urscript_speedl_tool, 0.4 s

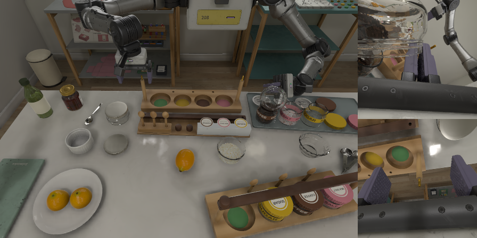R -158 453 616, 0 100 0, -100 0 1, 94. L 352 524 647, -92 -19 -34, -9 -75 65, 5. Base. Camera 646, 0 74 68, 100 1 0

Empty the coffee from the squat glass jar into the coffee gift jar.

speedl(in_tool([0.000, 0.000, 0.000, 0.00, 0.00, 0.00]), a=5) # right
rq_move(0) # right
speedl(in_tool([0.000, 0.000, -0.001, 0.00, 0.00, 0.00]), a=5) # left
rq_move(254) # left
set_base([0.000, 0.000, 0.000])
